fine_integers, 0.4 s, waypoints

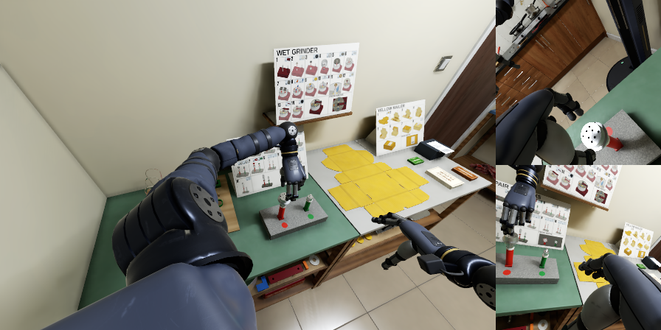R 522 111 279, -8 36 -93, 62 75 23, 96, tips 15 -12 123, 21 106 124, 4 106 125, -13 107 122, -28 104 102. L 443 413 221, 0 0 -100, 29 96 0, 53, tips 15 -12 124, 24 -81 126, 6 -81 126, -10 -41 66, -21 -39 59. Base. Head 61 42. Camera 91 74 770, 36 65 -67, 88 -48 0
52213,11052,27920,-9480,-27540,-4685,9600,1495,-1206,12305,2110,10566,12424,396,10633,12532,-1253,10670,12162,-2814,10436,10222,44296,41302,22064,-4640,-31068,36,5347,1545,-1247,12426,2353,-8072,12554,616,-8115,12552,-971,-4054,6564,-2120,-3910,5938,0,0,0,10692,7292

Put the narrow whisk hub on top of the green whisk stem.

52210,11056,27922,-9481,-27541,-4686,9600,1492,-1200,12307,2112,10562,12425,393,10631,12533,-1256,10666,12164,-2816,10434,10224,44286,41188,22820,-4651,-31056,66,5379,1606,-1264,12427,2346,-8053,12553,621,-8121,12548,-973,-4057,6563,-2119,-3860,5981,-2,0,1,10686,7292
